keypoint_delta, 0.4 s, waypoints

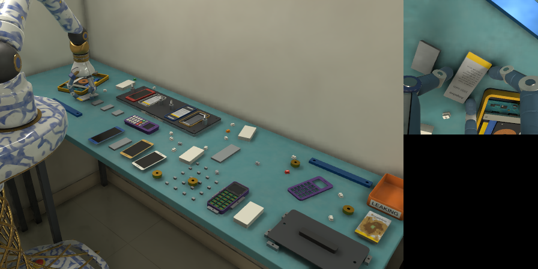R -468 697 1485, -1 100 0, -76 0 65, 61, tips 0 -38 147, 34 19 146, -33 19 147. Base. Camera 1516, 1 51 86, 100 -2 0

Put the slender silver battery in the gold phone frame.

R499502500495500505509500495t500506500i496498500m504497500 B500500500
